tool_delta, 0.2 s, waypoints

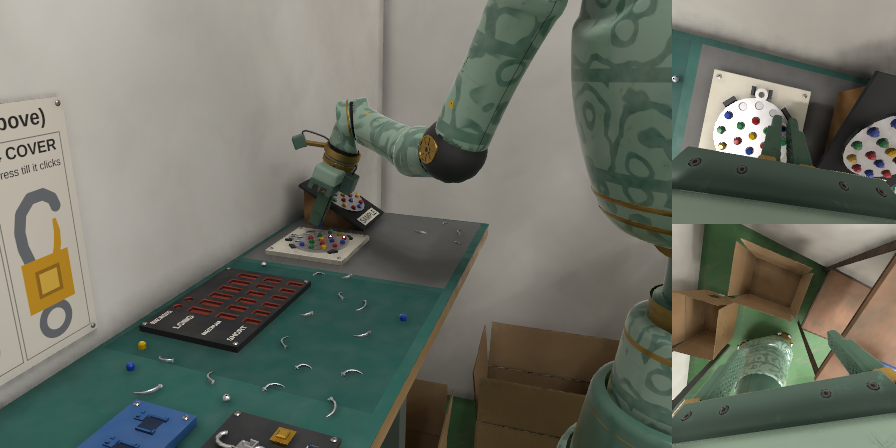R 646 239 1240, 0 100 0, 97 0 22, 110. L -40 346 1087, -35 93 14, 39 0 92, 8. Base. Camera 392, 0 31 95, 100 1 0

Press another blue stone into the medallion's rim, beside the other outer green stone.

R500500500 L498500505499499500492 B500500500
